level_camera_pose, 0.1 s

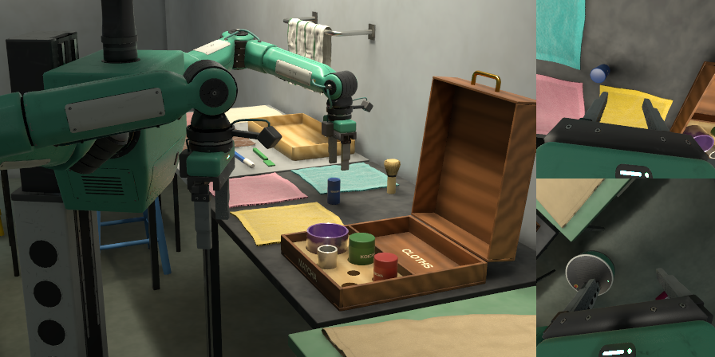R -86 417 1091, 0 100 0, -16 0 -99, 110. L 183 592 2012, 0 100 -1, 35 -1 -94, 64. Base. Camera 732, 0 30 95, 100 1 0
R479604523500600500484500401110 L546648753500600499535499406064 B500500500

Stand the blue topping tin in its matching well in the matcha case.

L545650765500600499535499406064
